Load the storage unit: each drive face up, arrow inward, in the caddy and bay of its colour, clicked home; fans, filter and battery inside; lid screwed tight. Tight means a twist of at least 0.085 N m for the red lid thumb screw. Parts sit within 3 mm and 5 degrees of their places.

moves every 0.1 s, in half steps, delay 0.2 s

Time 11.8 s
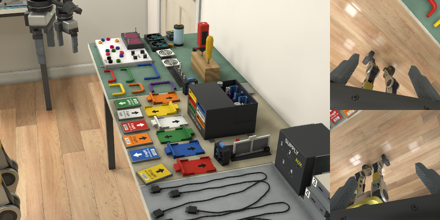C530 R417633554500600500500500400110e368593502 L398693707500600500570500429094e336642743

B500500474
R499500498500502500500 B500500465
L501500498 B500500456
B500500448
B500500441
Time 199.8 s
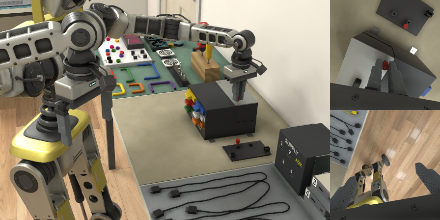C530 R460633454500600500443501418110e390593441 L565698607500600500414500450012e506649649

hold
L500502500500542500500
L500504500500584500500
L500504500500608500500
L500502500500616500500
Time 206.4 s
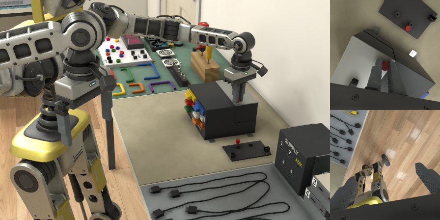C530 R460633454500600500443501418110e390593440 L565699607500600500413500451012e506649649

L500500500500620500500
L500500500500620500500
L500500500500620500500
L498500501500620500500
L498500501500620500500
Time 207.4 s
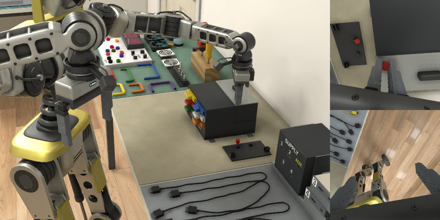C530 R460633454500600500443501418110e390593440 L565700607500600500514500599012e506645650

L498500501500620500500
L500500500500620500500
L500500500500620500500
L500500500500620500500
L500500500500620500500
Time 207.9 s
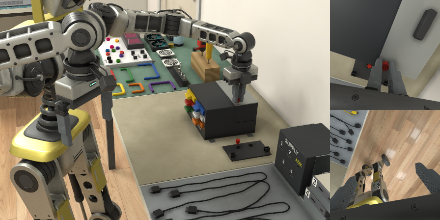C530 R460633454500600500443501418110e390593440 L565700607500600500595500530012e507644650

L500500500500620500500
L500500500499620498500
L500500500499620498500
L500500500500620500500
L500500500500620500500
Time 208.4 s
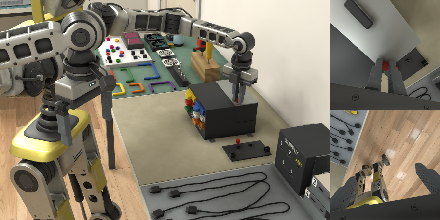C530 R460633454500600500443501418110e390593440 L565700607500600500568500427012e507642651

L500500500500618500500
L500500500500610500510
L500500500500570500509
hold
hold
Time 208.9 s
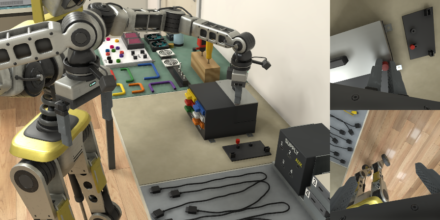C530 R460633454500600500443501418110e390593440 L565700607500600499467499406017e507641651

L500500500500492500500
L500500500500452500500
L500500500500406500500
L500500500500386500500
L500500500500382500500e500498500
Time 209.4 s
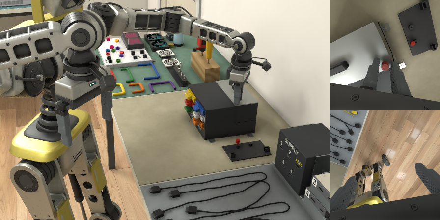C530 R460633454500600500443501418110e390593440 L565700607500600499480499402021e507642651

L500500500500380500500
L500500500500380500500
L498502501500380500500
L500500500500380500500
L500500500500380500500
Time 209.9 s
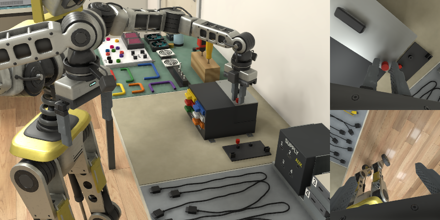C530 R460633454500600500443501418110e390593440 L565700607501600500571500430021e507642651

L500500500500380500500
L500500500500380500500
L500500500500380500500
L500500500500380500500
L500500500500380500500
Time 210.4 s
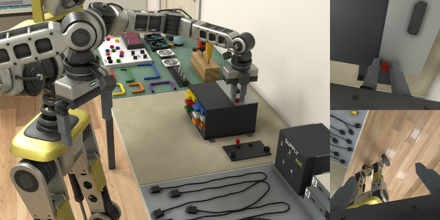C530 R460633454500600500443501418110e390593440 L565700607500600500594500534021e507644650

L500500500500380500500
L500500500500380500500
L500500500500380500500
L500500500500380500500
L500500500500380500500
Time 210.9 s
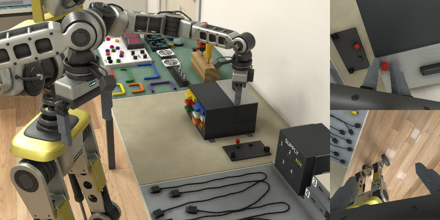C530 R460633454500600500443501418110e390593440 L565700607500600500510500600021e506646650

L500500500500380500500
L500500500500380500500e499500502
L500500500500382500500
L500500500500382500500
L500500500500380500500
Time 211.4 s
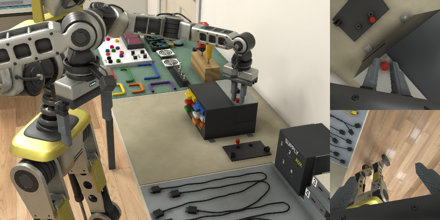C530 R460633454500600500443501418110e390593440 L564700607500600500414500552021e506647650

L500500500500380500500
L500500500500390500485
L500500500500432500500
L499500498500476500500
hold
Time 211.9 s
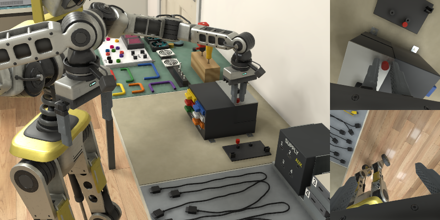C530 R460633454500600500443501418110e390593440 L565700607500600500415500448013e506649649

hold
L500500500500500500500
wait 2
L500500500500548500500
L499500498500598500500
L499500498500618500500
L499500498500620500500
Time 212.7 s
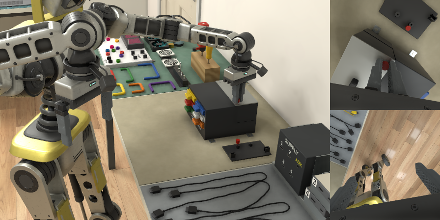C530 R460633454500600500443500418110e390593440 L565700607500600500413500450012e506649649

L499500498500620500500
L499500498500620500500
L498500499500620500500
L498500499500620500500
L498500499500620500500
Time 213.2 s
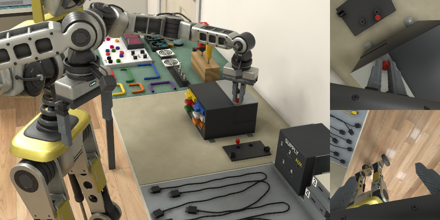C530 R460633454500600500443500418110e390593440 L565700607500600500417500556012e506647650

L498500499500620500500
L498500501500620500500
L498500501500620500500
L498500501502620499500
L498500501502620499500
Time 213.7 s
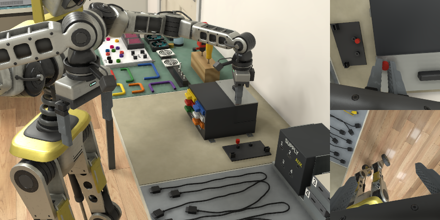C530 R460633454500600500443500418110e390593440 L565700607500600500515500599012e507645650

L498500501500620500500
L499500502500620500500
L499500502500620500500
L499500502500620500500
L499500502500620500500
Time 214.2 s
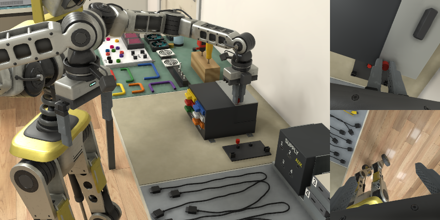C530 R460633454500600500443501418110e390593440 L565700607500600500596500529012e507644650

L501500502500618500500
L501500502500618500500
L501500502500620500500
L501500502499620498500
L501500502499620498500
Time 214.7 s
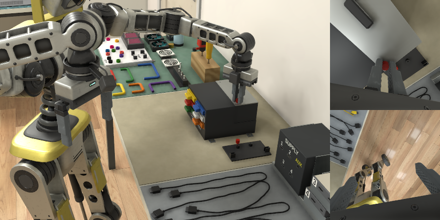C530 R460633454500600500443501418110e390593440 L564700607500600500568500427012e507642651

L501500502502620499500
L500500500502610499510
L502500499500568500509
L502500499500524500500
hold
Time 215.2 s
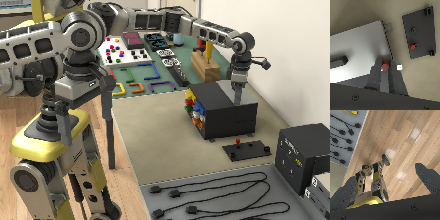C530 R460633454500600500443501418110e390593440 L564700607500600500466500406023e507641651

L499500498500492500500
L500500500500452500500
L500500500500408500500
L500500500500386500500
L498500501500380500500
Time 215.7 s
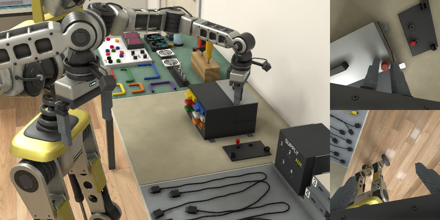C530 R460633454500600500443501418110e390593440 L565700607500600500470500405021e507641651

L498500501500380500500e499498502
L500500500500380500500
L500500500500380500500
L500500500500380500500
L500500500500380500500
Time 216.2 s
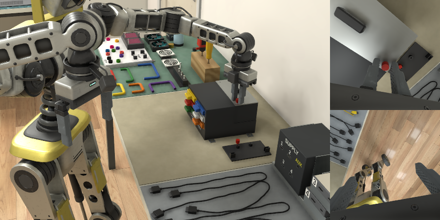C530 R460633454500600500443501418110e390593440 L565700607501600500572500430021e507642651

L500500500500380500500
L500500500500380500500
L500500500500380500500
L500500500500380500500
L500500500499380498500
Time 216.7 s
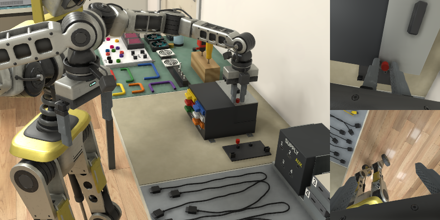C530 R460633454500600500443501418110e390593441 L565700607500600500594500534021e507644650

L500500500500380500500
L500500500500380500500
L499500498500382500500
L500500500500382500500
L500500500500380500500
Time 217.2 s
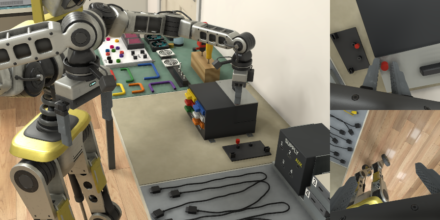C530 R460633454500600500443500418110e390593441 L565700607500600500509500600021e506645650

L500500500500380500500
L500500500500380500500
L500500500500380500500
L500500500500380500500
L500500500500380500500e498502501
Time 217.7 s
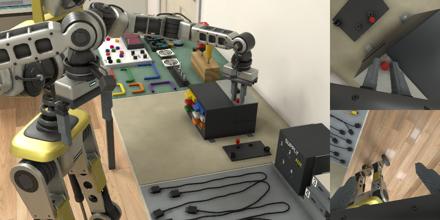C530 R460633454500600500443501418110e390593441 L565700607500600500415500552021e506648650

L500502500500382500500
L500500500500390500485
L500500500498430501500
hold
L500500500500496500500
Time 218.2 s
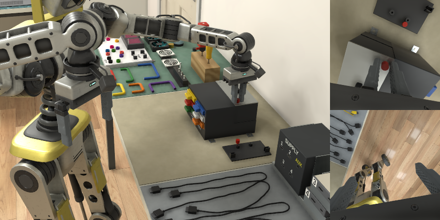C530 R460633454500600500443500418110e390593440 L565700607500600500414500448013e506649649

hold
hold
L500500500500550500500
L500500500500600500500
L500500500500618500500
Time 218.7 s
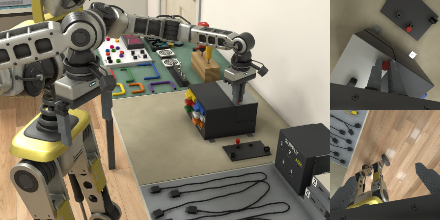C530 R460633454500600500443501418110e390593440 L565700607500600500418500442012e506649649

L499500498500618500500
L499500498500620500500
L499500498500620500500
L498500499500620500500
L498500501500620500500
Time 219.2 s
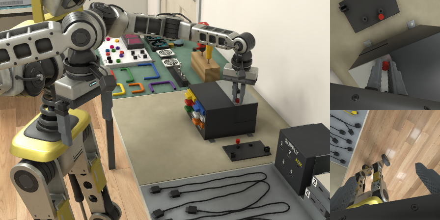C530 R460633454500600500443500418110e390593440 L565700607500600500412500547012e506647649

L498500501500620500500
L498500501500620500500
L498500501500620500500
L498500501500620500500
L498500501500620500500
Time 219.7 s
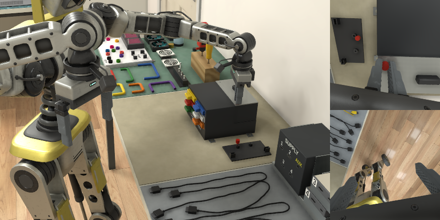C530 R460633454500600500443500418110e390593440 L565700607500600500504500600012e507646650

L498500501500620500500
L498500501500620500500
L499500502500620500500
L499500502500620500500
L499500502500620500500
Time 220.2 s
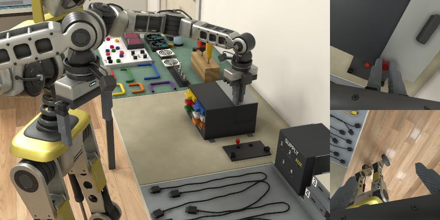C530 R460633454500600500443501418110e390593440 L565700607500600500592500540012e507644650

L499500502500620500500
L501500502500620500500
L501500502499618498500
L501500502499618498500
L501500502500620500500
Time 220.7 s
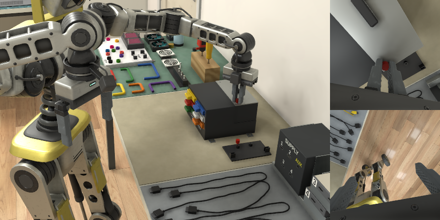C530 R460633454500600500443501418110e390593440 L565700607500600500576500435012e507643651

L501500502502620499500
L501500502502620499500
L500500500500610500510
L500500500500568500509
L500500500500526500500
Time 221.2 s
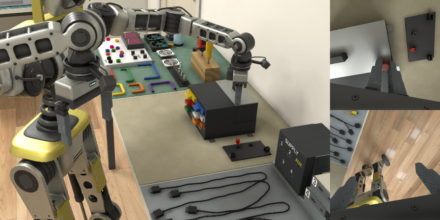C530 R460633454500600500443501418110e390593440 L564700607500600500475500403012e507641651

hold
L502500499500492500500
L502500499500450500500
L499500498500406500500
L498500501500386500500
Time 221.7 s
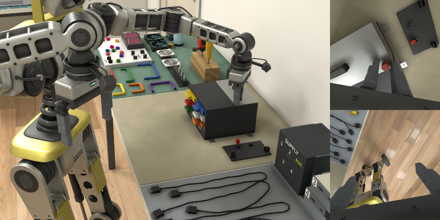C530 R460633454500600500443501418110e390593440 L565700607500600499462499408021e507641651

L500500500500382500500
L500500500500380500500e500500500
L500500500500380500500
L500500500500380500500
L500500500500380500500
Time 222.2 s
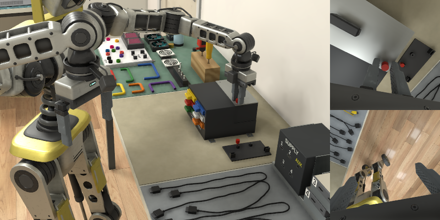C530 R460633454500600500443500418110e390593440 L565700607501600500563500422021e507642651

L500500500500380500500
L500500500500380500500
L500500500500380500500
L500500500498380501500
L500500500498380501500
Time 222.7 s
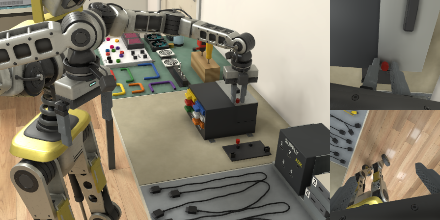C530 R460633454500600500443501418110e390593440 L565700607500600500597500523021e507643650

L498500501500380500500
L499500498500380500500
L500500500500380500500
L500500500500380500500e500500500
L500500500500380500500
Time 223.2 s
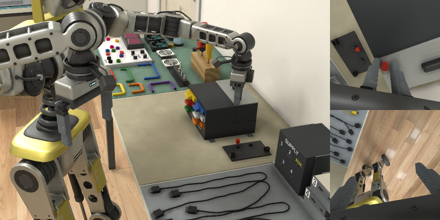C530 R460633454500600500443501418110e390593440 L565700607500600500521500598021e506645650

L500500500500380500500
L500502500501380502500
L500500500500380500500
L500500500500380500500
L500500500500380500500
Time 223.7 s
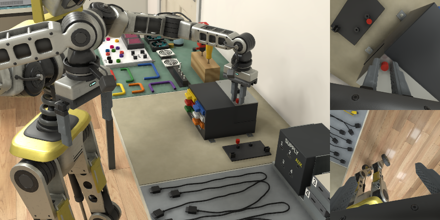C530 R460633454500600500443500418110e390593440 L565700607500600500421500561021e506647650

L500500500500382500500
L500500500500382500500
L500500500500390500485
L500500500498432501500
L500500500498476501500
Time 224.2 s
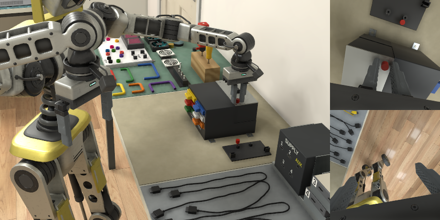C530 R460633454500600500443501418110e390593440 L565700607500600500410500457021e506649649

L500500500500496500500
hold
hold
L500500500500538500500
L500500500500578500500
L500500500500600500500
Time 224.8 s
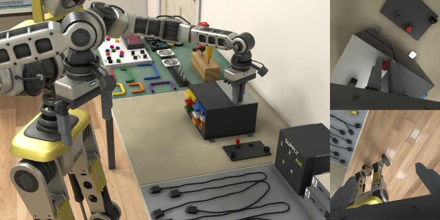C530 R460633454500600500443501418110e390593440 L565700607500600500421500439012e505650649

L500500500500612500500
L500500500500618500500
L500500500500620500500
L500500500500620500500
L498500501500620500500
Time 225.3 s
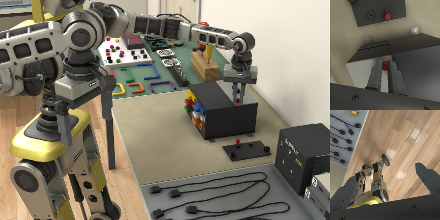C530 R460633454500600500443501418110e390593440 L565700607500600499404500526012e506648649

L498500501500620500500
L498500501499620498500
L498500501499620498500
L498500501500620500500
L498500501502620499500
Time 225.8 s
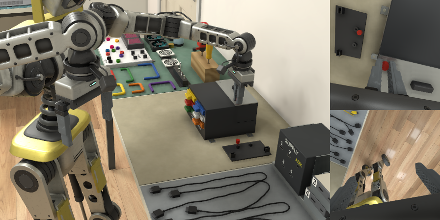C530 R460633454500600500443500418110e390593440 L565700607500600500482500598012e506646650

L498500501502620499500
L498500501502620499500
L498500501500620500500
L498500501500620500500
L499500502502620499500
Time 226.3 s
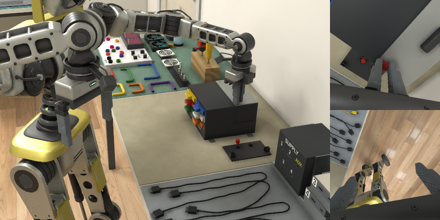C530 R460633454500600500443500418110e390593440 L565700607501600500581500559012e506644650

L500500500502620499500
L500500500500622500500
L499500498500622500500
L500500500502620499500
L500500500502620499500
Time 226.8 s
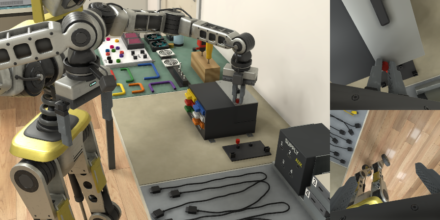C530 R460633454500600500443500418110e390593440 L565700607501600500588499453013e507643651

L500500500500620500500
L500500500500610500500
L500500500500590500500
L500500500500554500500
L500500500500520500500
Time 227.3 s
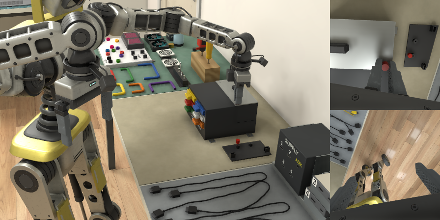C530 R460633454500600500443501418110e390593440 L565700607501600500499500400013e507642651

L500500500500504500500
hold
L500500500500504500500
L500500500500522500500
L500500500500540500500
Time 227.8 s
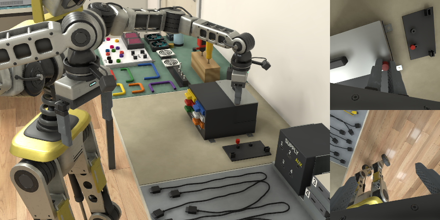C530 R460633454500600500443501418110e390593440 L565700607500600500475500403012e507641651

L500500500500530500500
hold
L500500500500502500500
hold
L500500500500500500510
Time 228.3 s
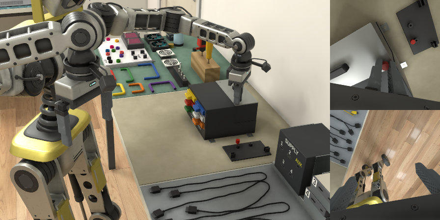C530 R460633454500600500443501418110e390593440 L565700607500600500457500410012e507641651

L500500500500500500509
hold
hold
L500496500
L500478500
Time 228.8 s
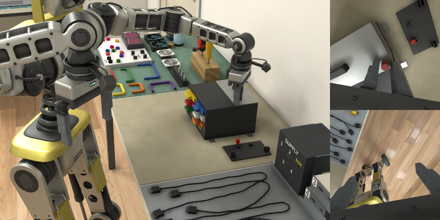C530 R460633454500600500443501418110e390593440 L565700607500600500457500410021e507641651

L501458498500492500500
L500458485500464500500
L499472475500434500500
L500490469500420500500e512494484
L500504471500416500500
